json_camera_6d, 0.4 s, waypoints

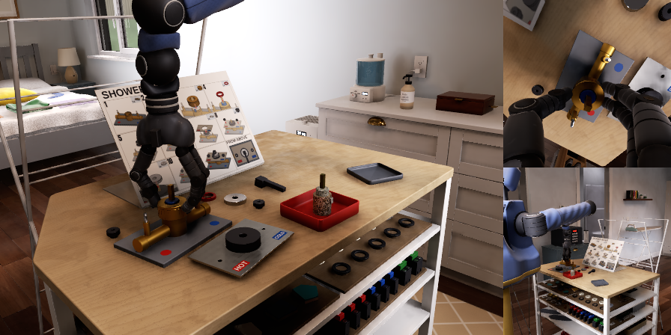R -159 63 859, 3 94 34, 98 4 -21, 48, tips 0 -36 176, 15 33 178, -15 36 178. Camera 420, -4 -94 -33
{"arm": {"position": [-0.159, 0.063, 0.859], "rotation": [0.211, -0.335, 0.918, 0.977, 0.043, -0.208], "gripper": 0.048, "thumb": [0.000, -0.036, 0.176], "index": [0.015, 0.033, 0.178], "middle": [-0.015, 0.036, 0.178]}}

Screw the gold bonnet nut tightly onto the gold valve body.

{"arm": {"position": [-0.156, 0.064, 0.861], "rotation": [0.863, -0.194, 0.467, 0.505, 0.276, -0.818], "gripper": 0.034, "thumb": [0.000, -0.015, 0.170], "index": [0.015, 0.019, 0.174], "middle": [-0.015, 0.020, 0.174]}}
